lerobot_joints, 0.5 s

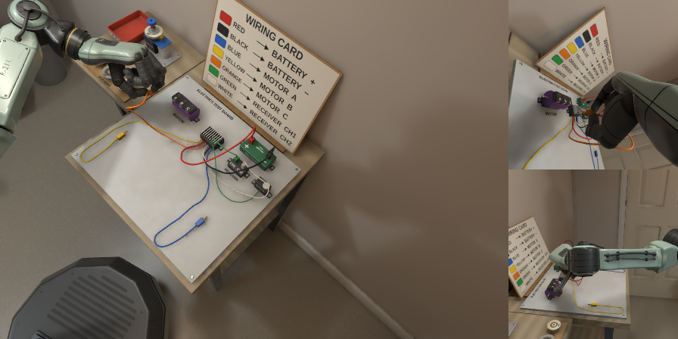R joints -18 24 76 -67 -97 51, 650 -39 122, -16 -59 -79, 61 -69 39, 0, tips 20 42 129, 25 67 132, 8 54 76, -14 52 67. Torso joints 713. Base. Camera 315 -431 717, 42 12 -90, 45 -89 9
{"j1.pos": -18.4, "j2.pos": 24.4, "j3.pos": 75.7, "j4.pos": -67.3, "j5.pos": -97.2, "j6.pos": 51.2, "grip.pos": 0, "thumb_x.pos": 20.5, "thumb_y.pos": 41.8, "thumb_z.pos": 128.5, "index_x.pos": 24.5, "index_y.pos": 67.1, "index_z.pos": 131.8, "middle_x.pos": 8.2, "middle_y.pos": 53.9, "middle_z.pos": 75.9, "ring_x.pos": -13.7, "ring_y.pos": 51.5, "ring_z.pos": 67.4, "t1.pos": 712.8, "forward.pos": 0.0, "left.pos": 0.0, "turn_left.pos": 0.0}

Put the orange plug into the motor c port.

{"j1.pos": -15.6, "j2.pos": 29.7, "j3.pos": 59.8, "j4.pos": -72.5, "j5.pos": -82.7, "j6.pos": 30.6, "grip.pos": 1, "thumb_x.pos": 25.3, "thumb_y.pos": 65.0, "thumb_z.pos": 114.5, "index_x.pos": 30.1, "index_y.pos": 43.1, "index_z.pos": 114.4, "middle_x.pos": 8.3, "middle_y.pos": 53.1, "middle_z.pos": 76.6, "ring_x.pos": -13.7, "ring_y.pos": 50.7, "ring_z.pos": 67.9, "t1.pos": 712.7, "forward.pos": 0.0, "left.pos": 0.0, "turn_left.pos": 0.0}
